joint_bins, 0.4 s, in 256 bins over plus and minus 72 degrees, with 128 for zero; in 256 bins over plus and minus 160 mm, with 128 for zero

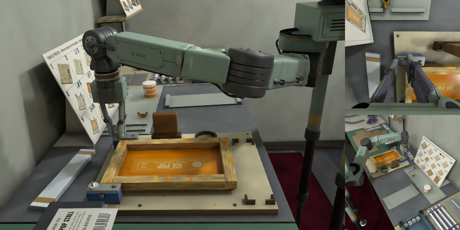R joints -60 103 83 84 78 98 65, 765 166 77, 0 1 -100, -100 0 0, 18. Torso joints 585. Base. Camera 529 888 454, 9 -90 -42, -100 -7 -7

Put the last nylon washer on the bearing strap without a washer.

128 128 128 128 128 128 128 67 128 128 128 128
